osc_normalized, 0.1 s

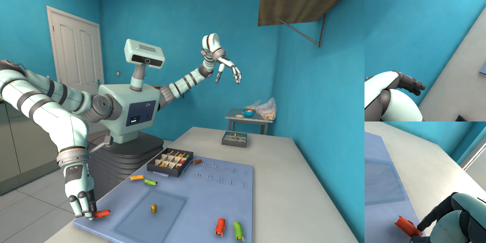R 509 -488 29, 15 17 -97, 75 -67 0, 4, tips 13 26 104, 14 49 106, 6 37 58. L 561 158 318, 0 0 -100, -100 0 0, 81, tips 13 10 103, 18 -89 104, 3 -90 105. Camera 868 -657 329, -55 80 -24, 82 57 2

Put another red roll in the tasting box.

[-0.003, 0.046, 0.071, -0.028, 0.023, 0.077, 1.00, 0.000, 0.000, 0.000, 0.000, 0.000, 0.000, 0.000, 0.000, 0.000, 0.000, 0.000, 0.000, 0.000, 0.000, 0.000, -1.00, 0.000, 0.000, 0.000, 0.000, 0.000, 0.000, 0.000, 0.000, 0.000]
